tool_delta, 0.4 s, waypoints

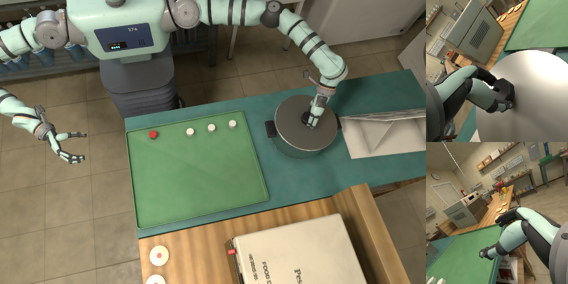R -412 898 360, 96 27 8, 8 1 -100, 66, tips 13 0 104, 18 78 106, 3 79 105. L 391 942 502, 0 100 -1, 23 0 97, 45, tips 16 -10 104, 15 -69 105, 3 -66 105. Base. Camera 1085, 3 92 39, 100 -3 0

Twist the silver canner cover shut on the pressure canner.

R500500500500500500499t500500500i500501500m500500500 L500500498500500500485t489465489i502523495m502511497 B500500500
